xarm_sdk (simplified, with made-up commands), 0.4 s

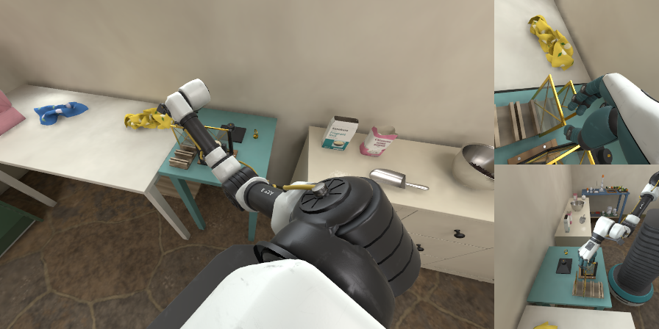R 628 -332 185, 10 -2 -100, 97 -23 10, 22, tips 15 29 124, 24 65 126, 6 65 125, -10 40 66, -22 39 59. Base. Head -47 51. Camera 50 -59 674, 42 -45 -79, -73 -69 1
arm.set_servo_cartesian([627.8, -332.1, 185.5, 174.3, 0.0, 76.9])
arm.set_gripper_position(191)
arm.move_thumb(14.8, 28.7, 124.5)
arm.move_index(23.8, 65.2, 125.9)
arm.move_middle(6.4, 65.4, 125.4)
arm.move_ring(-9.8, 40.2, 66.0)
arm.move_little(-21.6, 39.5, 59.5)
base.move(0.0, 0.0, 0.0)
head.move(-46.5, 51.3)

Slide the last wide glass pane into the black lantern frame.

arm.set_servo_cartesian([651.9, -326.8, 184.6, 174.5, -3.3, 58.4])
arm.set_gripper_position(194)
arm.move_thumb(14.9, 28.5, 124.5)
arm.move_index(23.8, 65.3, 125.9)
arm.move_middle(6.4, 65.8, 125.3)
arm.move_ring(-9.9, 40.2, 65.8)
arm.move_little(-21.5, 39.6, 59.3)
